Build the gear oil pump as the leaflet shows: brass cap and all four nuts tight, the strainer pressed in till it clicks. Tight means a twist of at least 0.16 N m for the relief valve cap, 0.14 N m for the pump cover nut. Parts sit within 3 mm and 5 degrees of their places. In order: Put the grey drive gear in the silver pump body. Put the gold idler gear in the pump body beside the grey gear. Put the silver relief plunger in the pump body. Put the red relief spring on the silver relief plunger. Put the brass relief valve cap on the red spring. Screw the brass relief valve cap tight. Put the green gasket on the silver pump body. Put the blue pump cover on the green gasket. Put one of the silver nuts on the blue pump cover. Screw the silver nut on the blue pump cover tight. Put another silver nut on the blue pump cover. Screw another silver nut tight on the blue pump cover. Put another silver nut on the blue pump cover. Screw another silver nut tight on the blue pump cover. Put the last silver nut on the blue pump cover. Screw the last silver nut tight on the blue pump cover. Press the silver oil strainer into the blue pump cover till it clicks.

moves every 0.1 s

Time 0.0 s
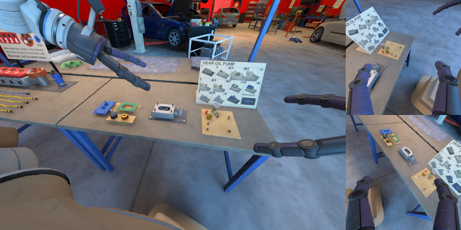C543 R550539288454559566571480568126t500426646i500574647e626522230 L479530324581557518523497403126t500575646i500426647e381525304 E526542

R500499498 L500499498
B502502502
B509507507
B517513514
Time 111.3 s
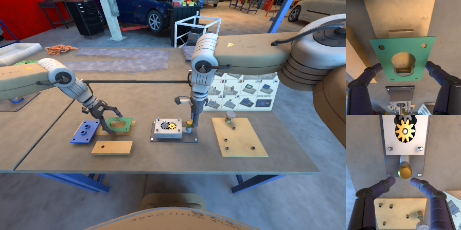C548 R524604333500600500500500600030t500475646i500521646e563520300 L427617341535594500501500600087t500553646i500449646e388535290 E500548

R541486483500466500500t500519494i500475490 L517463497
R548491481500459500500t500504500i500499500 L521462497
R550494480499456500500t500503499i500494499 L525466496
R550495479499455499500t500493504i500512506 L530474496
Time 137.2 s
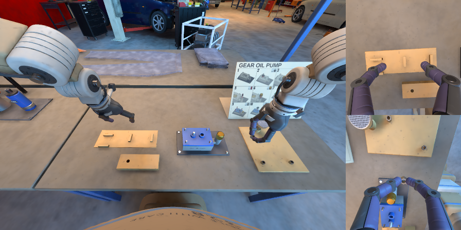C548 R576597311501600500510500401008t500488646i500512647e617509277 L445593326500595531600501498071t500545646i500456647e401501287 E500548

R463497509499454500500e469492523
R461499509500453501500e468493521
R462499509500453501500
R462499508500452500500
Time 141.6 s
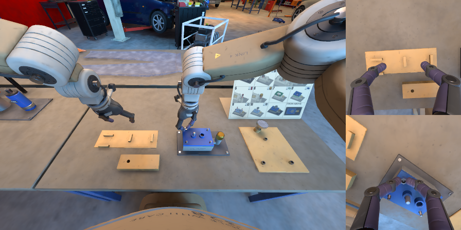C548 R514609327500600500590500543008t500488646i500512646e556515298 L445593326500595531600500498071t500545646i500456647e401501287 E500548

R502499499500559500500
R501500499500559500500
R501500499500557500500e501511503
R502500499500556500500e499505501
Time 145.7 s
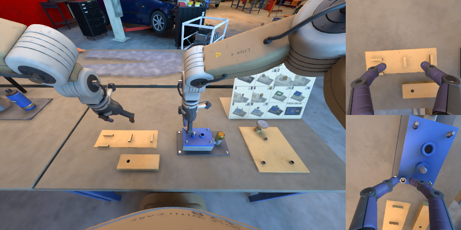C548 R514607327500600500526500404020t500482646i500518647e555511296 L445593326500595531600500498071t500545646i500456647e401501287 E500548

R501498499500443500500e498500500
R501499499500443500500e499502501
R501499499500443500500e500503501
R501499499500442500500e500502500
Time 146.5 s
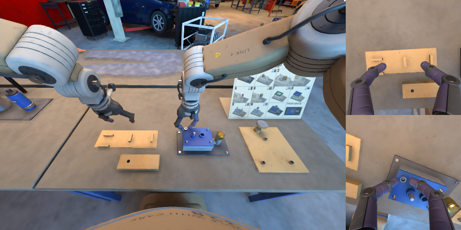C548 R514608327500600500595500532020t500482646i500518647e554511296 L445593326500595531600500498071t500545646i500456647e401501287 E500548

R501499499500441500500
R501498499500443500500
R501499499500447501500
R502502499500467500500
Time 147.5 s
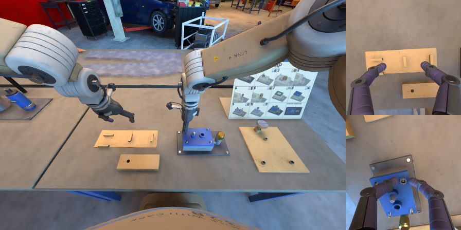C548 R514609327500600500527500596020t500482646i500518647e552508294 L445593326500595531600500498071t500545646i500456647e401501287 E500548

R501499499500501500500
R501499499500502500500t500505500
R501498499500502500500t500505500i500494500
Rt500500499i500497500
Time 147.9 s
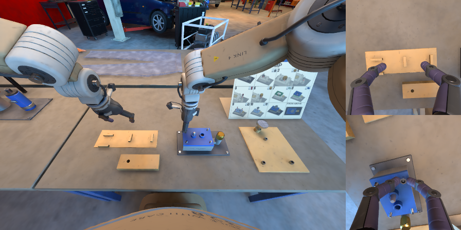C548 R514609327500600499529500596011t500486647i500513647e552508294 L445593326500595531600500498071t500545646i500456647e401501287 E500548

R501499499501506500500t500504498i500493497
R501499499501526500500t500509496i500488494
R501499498500546501500t500512495i500484492
R501499498500555501500
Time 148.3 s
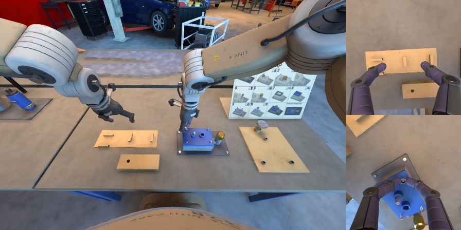C548 R514609327500600500562500579008t500487646i500512647e554510296 L445593326500595531600500498071t500545646i500456647e401501287 E500548

R501499499500558500500i500484493
R501498499500557500500
R501498499500557500500
R501499499500557500500
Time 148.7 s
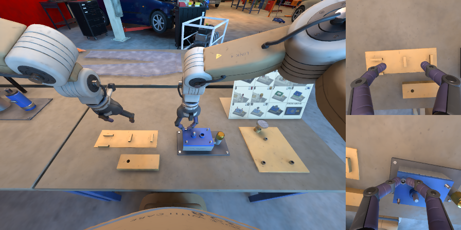C548 R514609327499600500599501513008t500487646i500512646e557515298 L445593326500595531600500498071t500545646i500456647e401501287 E500548

R501499499500557500500
R501498499500557500500
R501498499500557500500e499508502
R501499499500558500500e498504501
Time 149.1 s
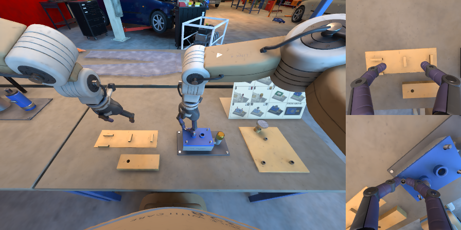C548 R514609327499600500574500432008t500487646i500512647e558520300 L445593326500595531600500498071t500545646i500456647e401501287 E500548

R501499499500557500500e497501500
R501499499500557500500e497502500
R501498499500558500500e498502500
R502498499500558500500e498501500
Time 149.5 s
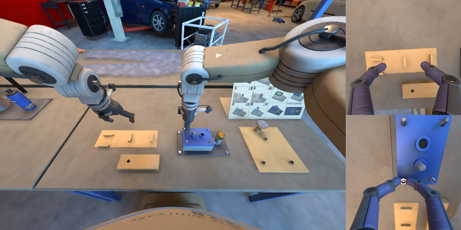C548 R514609327500600500485500401008t500487646i500512647e558521300 L445593326500595531600500498071t500545646i500456647e401501287 E500548

R502498499500559500500e498501500
R502499499500558500500e499501500
R502499499500558500500e499501500
R502498499500558500500e498501500
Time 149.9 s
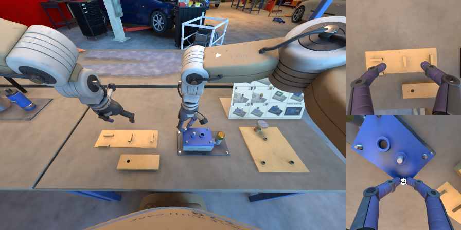C548 R514609327500600500420500440008t500488645i500512647e558521300 L445593326500595531600500498071t500545646i500456647e401501287 E500548

R501499499500557500500e499501500
R501499499500558500500e499501500
R502498498500557500500e499501500
R502499498500558500500e499500500
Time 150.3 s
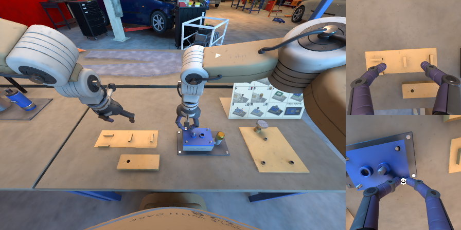C548 R514609327500600500403500523008t500488645i500512647e558521300 L445593326500595531600500498071t500545646i500456647e401501287 E500548

R501499499500554500500e499501500
R501498499500533500500
hold
hold
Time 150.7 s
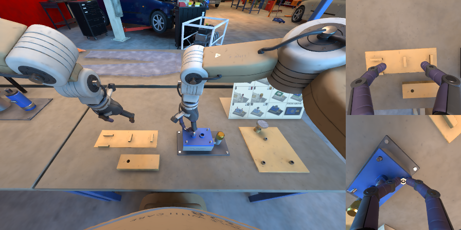C548 R514609327500600500435500576008t500487646i500512647e558521300 L445593326500595531600500498071t500545646i500456647e401501287 E500548

hold
Rt500505498i500492497
R501499498500499500500t500501500i500499500
R501499498500498500500t500498500i500502500
R501498499500494500500t500496500i500504500
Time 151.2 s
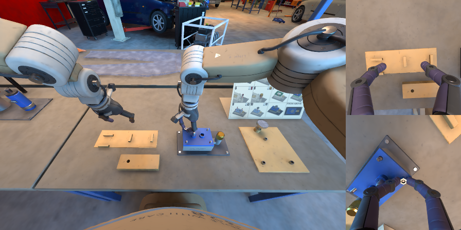C548 R514609327500600500434500575011t500486646i500513647e558521300 L445593326500595531600500498071t500545646i500456647e401501287 E500548

R501495499500475501500t500496500i500504500
R501493498500454501500i500503500e496484495
R501494498500444500500i500503500e495483494
R501497499500442500500t500499500e494489495
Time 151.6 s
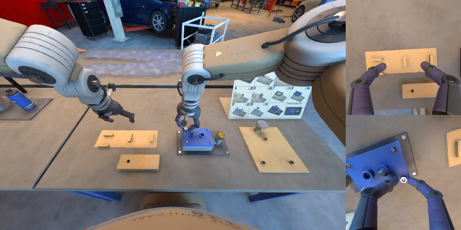C548 R514608327500600500403500524018t500482646i500517647e557516298 L445593326500595531600500498071t500545646i500456647e401501287 E500548

R501498499500443500500
R501498499500442500500
R501499499500442500500
R501499499500441501500e497496498
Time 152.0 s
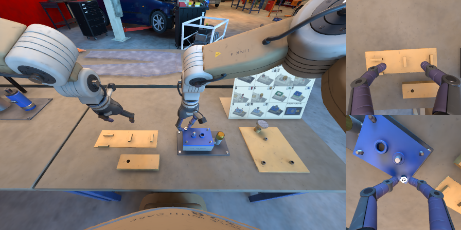C548 R514607327500600500420500440020t500482646i500518647e554511296 L445593326500595531600500498071t500545646i500456647e401501287 E500548

R501498498500443501500e500499500
R501499499500442500500e500502501
R501499499501443500500e499503501
R501499499500442500500e501503501
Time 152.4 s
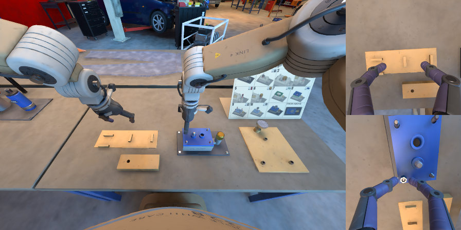C548 R514608327500600500495500400020t500482646i500518647e555511296 L445593326500595531600500498071t500545646i500456647e401501287 E500548

R501498498500442500500e499501500
R501499498500442500500e498499499
R501499499500441500500e498501500
R501498499500442501500e500502501
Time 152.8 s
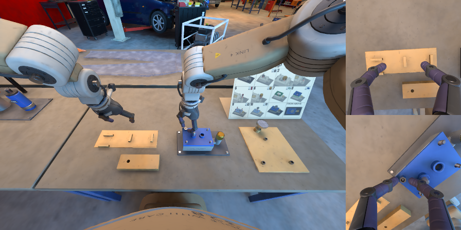C548 R514608327500600500574499433020t500482646i500518647e554511296 L445593326500595531600500498071t500545646i500456647e401501287 E500548

R501499499500443501500e501503501
R501499499501441500500e499501500
R501499499501443500500e498500500
R501498499500442500500e499501500
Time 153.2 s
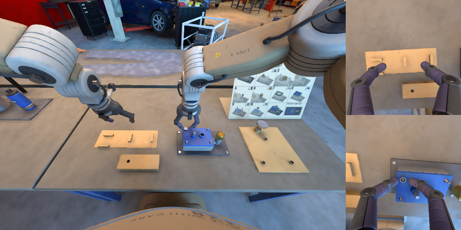C548 R514608327500600500599500514020t500482646i500518647e554511296 L445593326500595531600500498071t500545646i500456647e401501287 E500548

R501499499500442500500e500503501
R501499499500442500500
R501499498500442500500
R501499498500446500500
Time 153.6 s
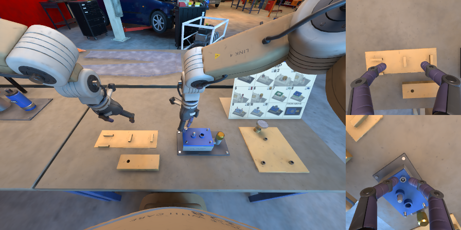C548 R514608327500600500552500586020t500482646i500518647e553509295 L445593326500595531600500498071t500545646i500456647e401501287 E500548

R501502499500467501500
R501504499500488501500
R501503499
hold
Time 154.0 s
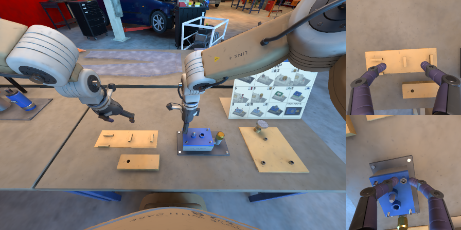C548 R514609327500600500523500597020t500482646i500518647e552508295 L445593326500595531600500498071t500545646i500456647e401501287 E500548

R501499499
hold
Rt500505500i500494500
R501499499500501500500
R501499499500502500500t500505500
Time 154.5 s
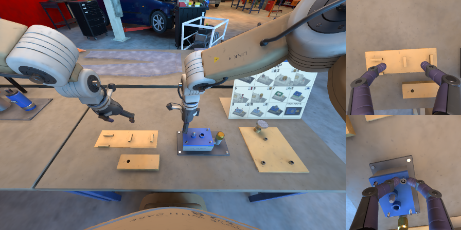C548 R514609327500600500524500597013t500485646i500515647e552509295 L445593326500595531600500498071t500545646i500456647e401501287 E500548

Rt500505500i500494500
R501498499500502500500t500501499i500497499
Rt500505498i500492497
R501499499500505500500t500509496i500486493
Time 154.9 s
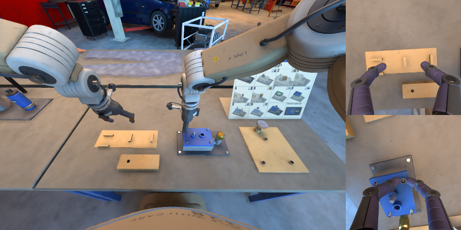C548 R514609327500600500528500596009t500486646i500512647e552509295 L445593326500595531600500498071t500545646i500456647e401501287 E500548

R501499499500525500500t500511495i500483492
R501499499500547500500t500511495
R501498498500556500500t500511495
R501498499500559500500
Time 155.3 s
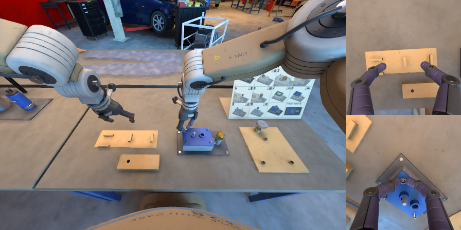C548 R514609327500600500583500556008t500487646i500512646e554512297 L445593326500595531600500498071t500545646i500456647e401501287 E500548

R501498499500558500500
R501498499501558500500
R501498499500558500500
R501498499500558500500
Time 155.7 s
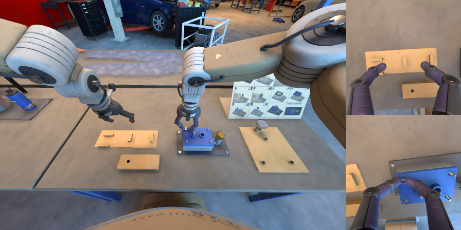C548 R514609327499600500599501483008t500487646i500512646e557517299 L445593326500595531600500498071t500545646i500456647e401501287 E500548

R501498499500558499500
R501498499500557499500e499508502
R501498499500558500500e499505501
R501498499500558500500e499501500
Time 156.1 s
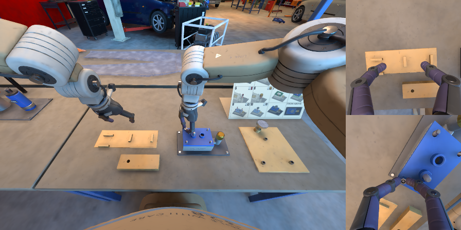C548 R514609327500600500549500413008t500487646i500512646e558521300 L445593326500595531600500498071t500545646i500456647e401501287 E500548

R502498499500557500500e499501500
R502498499500557500500e499501500
R502498499500558500500e498501500
R502498499500559500500e496498499
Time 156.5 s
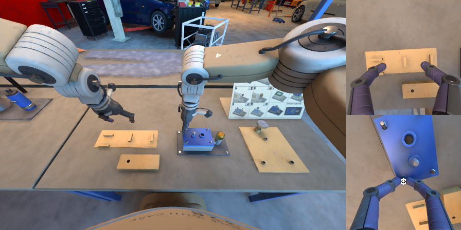C548 R514610327500600500454500411008t500488646i500512647e558521300 L445593326500595531600500498071t500545646i500456647e401501287 E500548

R502498499500559500500e497498499
R501498499500558500500e499501500
R501498499500558500500e499501500
R502498498500558500500e498501500
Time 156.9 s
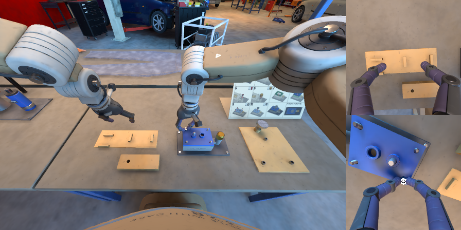C548 R514609327500600500402500478008t500488645i500512647e558521300 L445593326500595531600500498071t500545646i500456647e401501287 E500548

R502498498500559500500e498501500
R501498499500559500500e499501500
R501498498500558500500e499501500
R501498498500553500500e499501500
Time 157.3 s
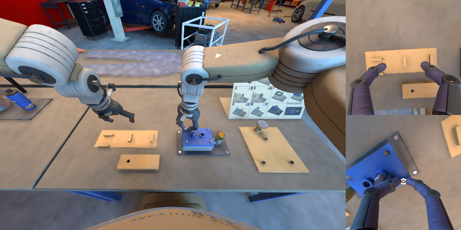C548 R514609327500600500422500562008t500488645i500512647e558521300 L445593326500595531600500498071t500545646i500456647e401501287 E500548

R501498499500533500500
hold
hold
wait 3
R501497498
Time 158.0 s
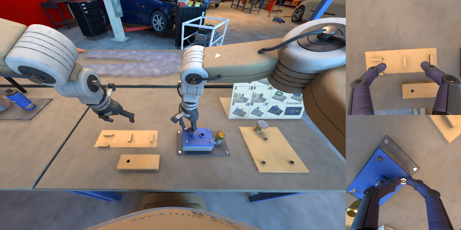C548 R514609327500600500435500576008t500488646i500512647e558521300 L445593326500595531600500498071t500545646i500456647e401501287 E500548

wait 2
Rt500505498i500491497
R501497499500499500500t500501500i500499500
R501497499500498500500t500498500i500502500
R501497499500494500500t500496500i500504500
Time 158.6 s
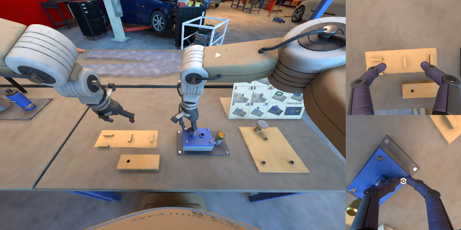C548 R514609327500600500433500575011t500486646i500513647e558521300 L445593326500595531600500498071t500545646i500456647e401501287 E500548

R501496498500475500500t500496499i500504499
R501495498500454500500e497487496
R501496499500445501500t500499500i500503500e495485495
R501498499500443500500t500499500
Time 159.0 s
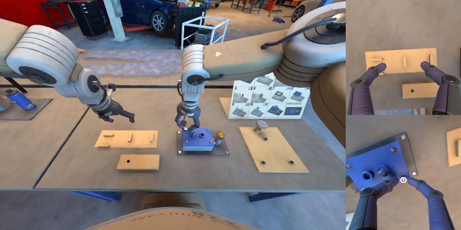C548 R514608327500600500403500526018t500482645i500517646e557516299 L445594326500595531600500498071t500545646i500456647e401501287 E500548

R501498499500441500500i500501500
R501498498500442500500
R501498499500443501500
R501498499500443500500t500500501e498497498
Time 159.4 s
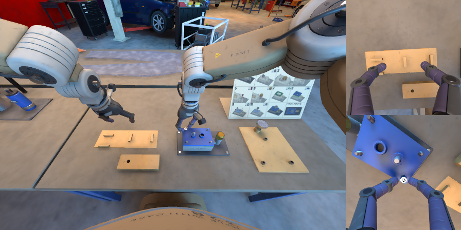C548 R514608327500600500413500451020t500482645i500518647e555512297 L445594326500595531600500498071t500545646i500456647e401501287 E500548

R501499498500442500500
R501499498500443500500e498501500
R501498499500442500500e500503501
R501498499500442500500e500503501
